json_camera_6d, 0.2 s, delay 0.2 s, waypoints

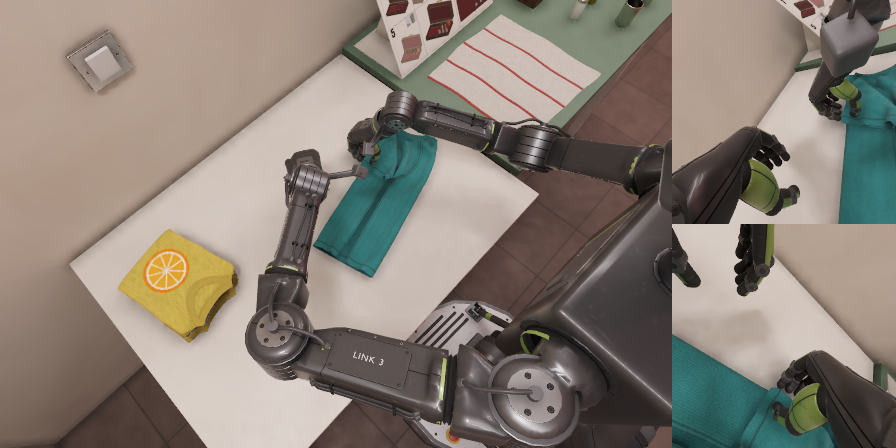R 80 -169 1087, 20 51 84, -81 -40 43, 20, tips 15 32 123, 21 66 125, 4 67 125, -12 68 122, -28 70 109. L -50 -100 988, 4 35 94, 21 91 -35, 36, tips 15 -22 124, 21 -72 125, 4 -72 125, -13 -73 121, -28 -75 109. Base. Camera 942, -4 -42 -91
{"right": {"position": [0.080, -0.169, 1.087], "rotation": [-0.554, 0.763, -0.333, -0.809, -0.398, 0.433], "gripper": 0.020, "thumb": [0.015, 0.032, 0.123], "index": [0.021, 0.066, 0.125], "middle": [0.004, 0.067, 0.125], "ring": [-0.012, 0.068, 0.122], "little": [-0.028, 0.070, 0.109]}, "left": {"position": [-0.050, -0.100, 0.988], "rotation": [0.977, -0.211, 0.041, 0.212, 0.912, -0.352], "gripper": 0.036, "thumb": [0.015, -0.022, 0.124], "index": [0.021, -0.072, 0.125], "middle": [0.004, -0.072, 0.125], "ring": [-0.013, -0.073, 0.121], "little": [-0.028, -0.075, 0.109]}, "base": [0.000, 0.000, 0.000]}

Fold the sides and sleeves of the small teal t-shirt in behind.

{"right": {"position": [0.078, -0.169, 1.088], "rotation": [-0.554, 0.763, -0.333, -0.809, -0.400, 0.430], "gripper": 0.018, "thumb": [0.015, 0.031, 0.124], "index": [0.021, 0.063, 0.125], "middle": [0.004, 0.064, 0.125], "ring": [-0.012, 0.061, 0.122], "little": [-0.028, 0.063, 0.109]}, "left": {"position": [-0.050, -0.100, 0.988], "rotation": [0.977, -0.211, 0.041, 0.212, 0.912, -0.352], "gripper": 0.036, "thumb": [0.015, -0.022, 0.124], "index": [0.021, -0.072, 0.125], "middle": [0.004, -0.072, 0.125], "ring": [-0.013, -0.072, 0.121], "little": [-0.028, -0.074, 0.109]}, "base": [0.000, 0.000, -0.001]}
